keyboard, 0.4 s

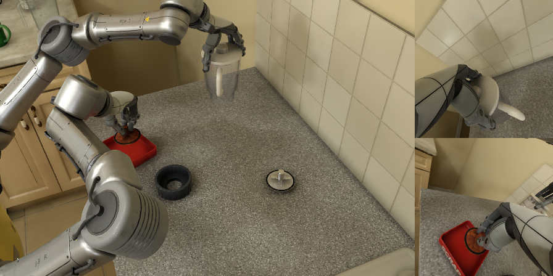R -250 673 808, 5 100 9, 43 -10 90, 5, tips 17 39 134, 26 61 137, 6 58 134, -11 46 60. L 11 563 939, -1 100 4, -74 2 -67, 98, tips 10 2 134, 27 -115 133, 8 -110 137, -10 -109 132. Base. Camera 768, -3 67 75, 100 5 0

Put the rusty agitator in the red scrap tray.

R> a3 f4 w3 q1 x5 index -1 -2 -1 L> x15
